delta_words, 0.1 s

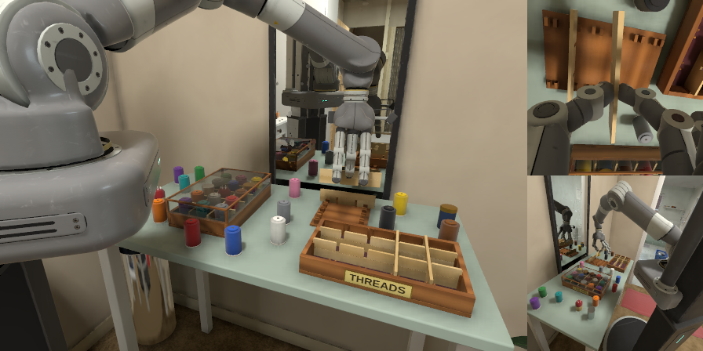R 226 240 747, -3 99 -10, -26 -10 -96, 0, tips 0 -12 175, 30 106 172, 0 10 177, -30 105 171. Base. Camera 375, 0 32 95, 100 1 0

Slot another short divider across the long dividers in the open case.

R left 2 up 2 near 20 ccw 9t500521489i500498501m500468481r500493504 B500500500
